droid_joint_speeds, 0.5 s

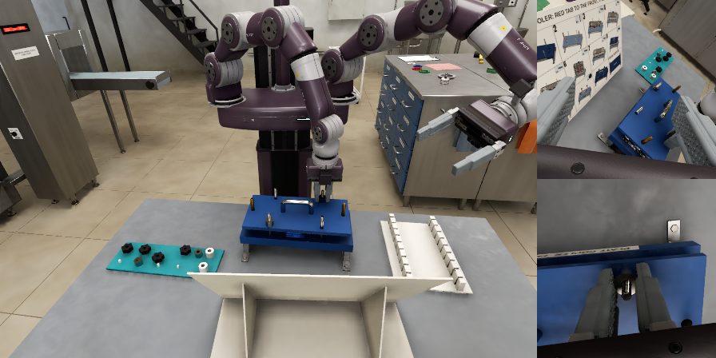R joints -47 44 28 81 9 32 39, 329 124 133, -11 0 -99, 0 100 0, 21. L joints 40 52 6 69 -123 -92 -115, 513 329 372, 27 -88 -40, -87 -40 29, 94. Torso joints 848. Base. Camera 1075 39 651, -85 -8 -52, -7 100 -4

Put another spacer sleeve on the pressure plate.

[0.00, 0.01, 0.00, 0.00, 0.00, 0.00, 0.00, 0.62, 0.00, 0.00, 0.00, 0.00, 0.00, 0.00, 0.00, 0.01, 0.000, 0.000, 0.000, 0.000]
